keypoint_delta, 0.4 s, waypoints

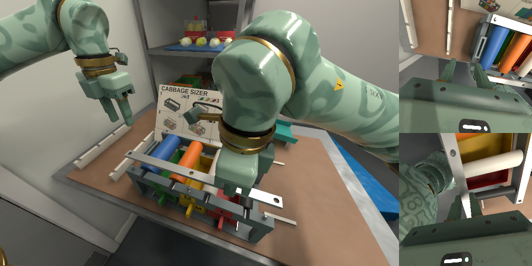R 62 245 142, 2 100 0, 35 -1 94, 19. L -215 200 309, 0 100 -1, 94 0 -35, 44. Base. Head 18 39. Camera 460, 0 63 78, 100 0 0

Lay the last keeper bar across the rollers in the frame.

R492520491505501518491501483 L502499500498501499498500500 B500500500
